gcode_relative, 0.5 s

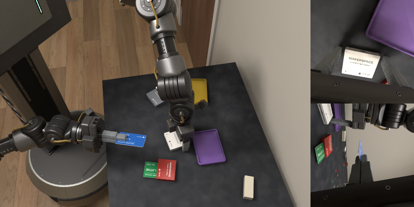R 516 -34 133, 89 45 0, -16 30 94, 0. L 625 129 18, 0 0 -100, 82 -57 0, 84. Camera 894 -314 955, -37 44 -82, 80 60 -4

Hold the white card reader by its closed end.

T2 G91 G1 X-0.1 Y0.7 Z-3.4 A0.0 B0.0 C0.0 S44.2
